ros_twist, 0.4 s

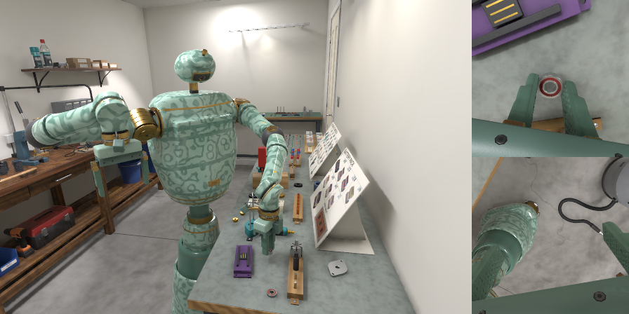R 328 -413 325, 0 0 -100, 0 -100 0, 110. L 513 -41 41, -1 -1 -100, -22 97 -1, 27. Base. Camera 1080 -610 613, -75 59 -29, 63 78 -4

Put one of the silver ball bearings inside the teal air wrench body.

right_twist: {linear: {x: 0.000, y: 0.000, z: 0.000}, angular: {x: 0.00, y: 0.00, z: 0.00}}
right_gripper: {position: 0.110}
left_twist: {linear: {x: -0.012, y: 0.004, z: 0.112}, angular: {x: 0.00, y: 0.00, z: -0.02}}
left_gripper: {position: 0.000}
cmd_vel: {linear: {x: 0.000, y: 0.000}, angular: {z: 0.000}}
